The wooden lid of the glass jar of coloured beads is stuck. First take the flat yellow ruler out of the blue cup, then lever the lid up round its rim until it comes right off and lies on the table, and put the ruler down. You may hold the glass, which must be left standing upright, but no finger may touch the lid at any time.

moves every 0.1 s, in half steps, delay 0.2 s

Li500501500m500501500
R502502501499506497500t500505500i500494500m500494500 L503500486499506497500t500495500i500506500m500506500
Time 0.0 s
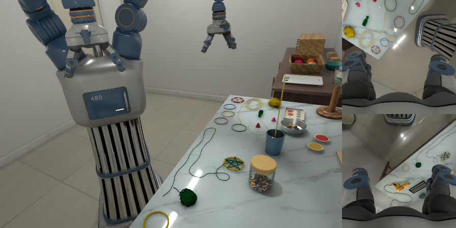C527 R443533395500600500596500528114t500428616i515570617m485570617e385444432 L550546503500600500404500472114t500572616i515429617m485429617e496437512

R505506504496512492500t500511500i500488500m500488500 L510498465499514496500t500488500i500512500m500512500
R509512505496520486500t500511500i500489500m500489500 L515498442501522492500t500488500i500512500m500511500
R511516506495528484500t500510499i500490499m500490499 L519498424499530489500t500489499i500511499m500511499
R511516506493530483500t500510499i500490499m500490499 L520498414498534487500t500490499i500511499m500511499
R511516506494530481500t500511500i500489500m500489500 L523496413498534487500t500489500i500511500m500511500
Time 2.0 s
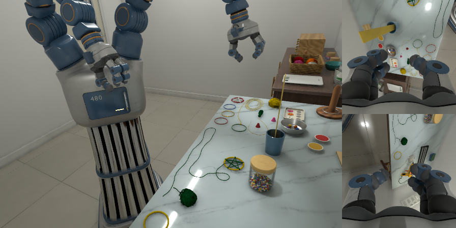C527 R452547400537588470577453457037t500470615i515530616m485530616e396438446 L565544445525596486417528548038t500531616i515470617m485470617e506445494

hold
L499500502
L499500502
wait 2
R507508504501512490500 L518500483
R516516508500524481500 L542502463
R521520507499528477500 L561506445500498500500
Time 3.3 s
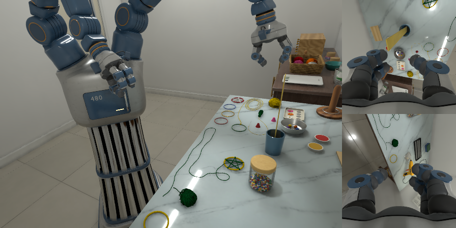C527 R458553401548578460549438439042t500467616i515532617m485532617e407441450 L584546428524596486416528547039t500532616i515470617m485470617e516459483

R511512506501512484500 L518498485
L506498496501500498500
R499498502
R500498500500500500500
R502500501501502498500 L501502503t500497500i500502500m500502500
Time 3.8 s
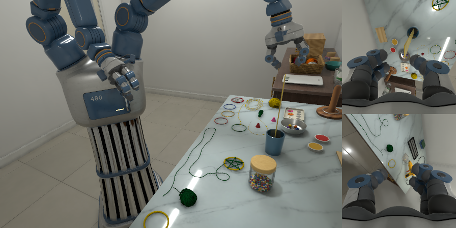C527 R462556403554571455531434432042t500467616i515532617m485532617e412445448 L591547422525596486416528547039t500532616i515470617m485470617e521470476

R511508504504508489500 L499516502500498500500t500495500i500504500m500504500
R520516509506516477500 L497534501t500495500e508514503
R525520508506520470500 L497550501500498500500t500495500i500504500m500504500
R527520509506518468500 L499558502t500495500i500504500m500504500
R527520509509516467500 L500558500t500495500i500504500m500504500
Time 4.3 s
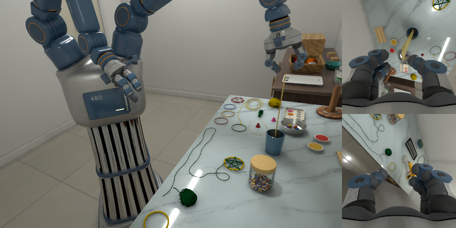C527 R465558404558566452517433428042t500467616i515532617m485532617e415448447 L590552422525596487416528546032t500528616i515473617m485473617e521471476

R525520506509516467500 L498556499t500495500i500504500m500504500
R525518506509516467500 L499542502t500495500i500505500m500505500
R527518509509514467500 L501528503t500495500i500505500m500505500
R528518510507514466500e527552477 L499514502t500495500i500505500m500505500
R527520509507514466500e528556480 Lt500495500i500505500m500505500
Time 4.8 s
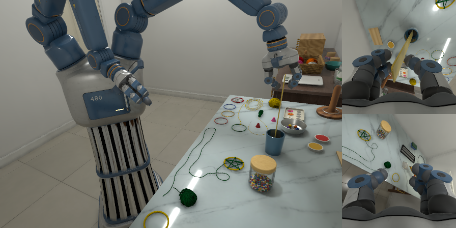C527 R472564406568550447484439422042t500467616i515532617m485532617e421459439 L590566422525596487415528545020t500521616i515478617m485478617e524478474

R527520509509512467500e522556478 Lt500494500i500505500m500505500
R528518510509510467500e520558479 Lt500494500i500505500m500505500
R528518510510512465500e519560481 Lt500494500i500506501m500505500
R525518508508512469500 Lt500494500i500507503m500507503
R515512505504506480500 Li500507501m500507502
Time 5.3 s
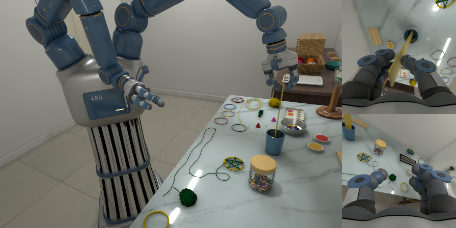C527 R480569408575532441457455421042t500467616i515532617m485532617e427474433 L590567422525596487415528545007t500514616i515484618m485484618e524479473

Li500508499m500508500
Lt500498499i500506498m500507498
Lt500488491i500511494m500512493
R502500501501502498500 L500496500t500478481i500518488m500521486
R511508504504506487500 L500472500t500472472i500525481m500526480
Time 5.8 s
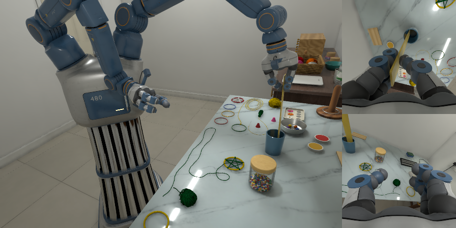C527 R483571409576524439449464422042t500467616i515532617m485532617e430483430 L590567422525596487415528545000t500511617i515490621m485488621e524479473

R523516508507510473500 L499446502t500474474
R527518509507512466500 L499420502m500525481
R528518510509512467500 L500404500t500476476
R528518510509512467500 L498398499500498500500
R527518509508512469500 L492400499500496500500
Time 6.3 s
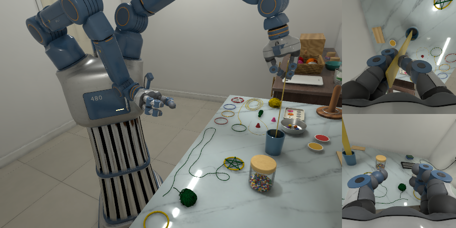C527 R488575410574513434437479425042t500467616i515532617m485532617e432492429 L590554422525596487416528545000t500508615i515490620m485490620e522473475

R519514506506508475500 L473410493500486500500
R513508504504506482500 L454426487500476500500
R506504502 L440452484500468500500
L434474484500464500500
L434488482500464500500
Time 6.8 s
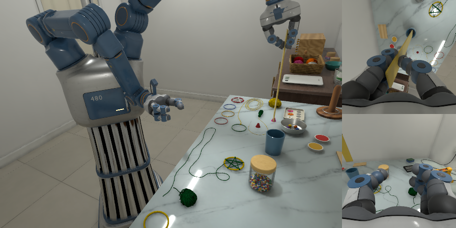C527 R494579412570500428428500430042t500467616i515532617m485532617e434507429 L583530420527596490410529533000t500508615i515490620m485490620e515460477

L434492482500466500500
L434492482502466501500e472480489
L434490482500464500500
L432492481499464502500
L432492481499464502500
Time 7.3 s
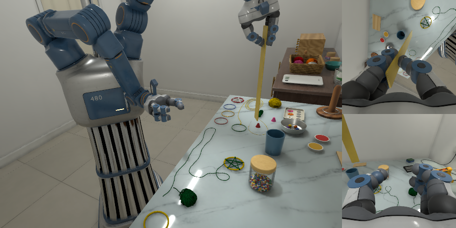C527 R494579412570500428428500430042t500467616i515532617m485532617e434507429 L564527415529596500404529502000t500508615i515490620m485490620e505451474

L434492482500464500500
L434492482500464500500
L434492482500464500500
L432492481502464501500
L432492481502464501500
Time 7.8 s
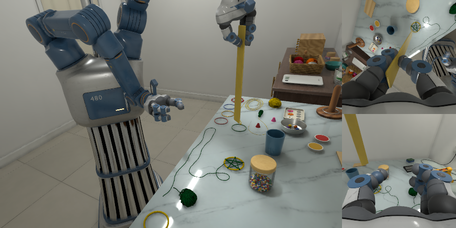C527 R494579412570500428428500430042t500467616i515532617m485532617e434507429 L546525410527596509409528469000t500508615i515490620m485490620e497447469

L434492482500464500500
L434492482500466500500
L434492484500466500500
L434492484499464502500
L434490482499464502500
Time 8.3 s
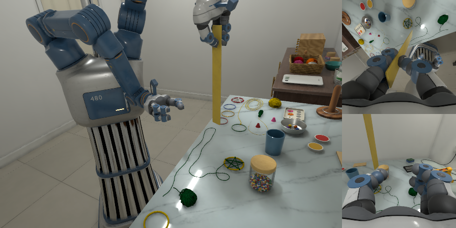C527 R494579412570500428428500430042t500467616i515532617m485532617e434507429 L528523404523596518425529440000t500508615i515490620m485490620e489446464

L434490482500464500500
L436492483500466500500
L451494488500474500500
L469496492500484500500
L484498497500492500500
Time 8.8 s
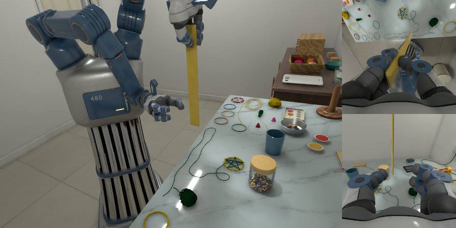C527 R494579412570500428428500430042t500467616i515532617m485532617e434507429 L510520399515596524449528419000t500508615i515490620m485490620e482446458

hold
hold
hold
R511498491t500505500i500496500m500496500
R523496480
R532494473t500505500
